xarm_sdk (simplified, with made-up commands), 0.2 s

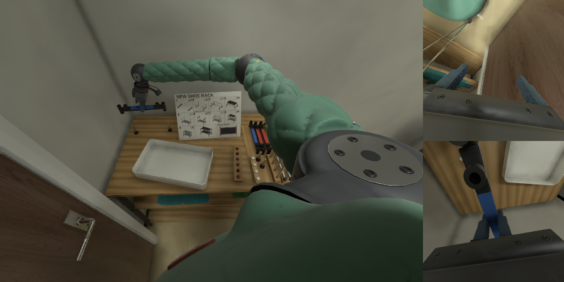R 930 -197 1066, 14 23 -96, -85 53 0, 18. L 155 299 696, 49 -6 -87, 21 98 5, 110. Base. Head -38 50. Camera 118 -47 1653, 50 -40 -77, -62 -79 0
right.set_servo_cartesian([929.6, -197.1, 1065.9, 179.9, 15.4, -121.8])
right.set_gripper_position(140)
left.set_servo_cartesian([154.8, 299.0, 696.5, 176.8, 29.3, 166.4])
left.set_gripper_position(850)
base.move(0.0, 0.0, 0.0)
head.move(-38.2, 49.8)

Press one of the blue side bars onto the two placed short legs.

right.set_servo_cartesian([950.0, -203.5, 1029.2, 179.9, 15.8, -121.8])
right.set_gripper_position(0)
left.set_servo_cartesian([155.0, 298.8, 696.6, 176.7, 29.3, 166.3])
head.move(-38.1, 49.8)
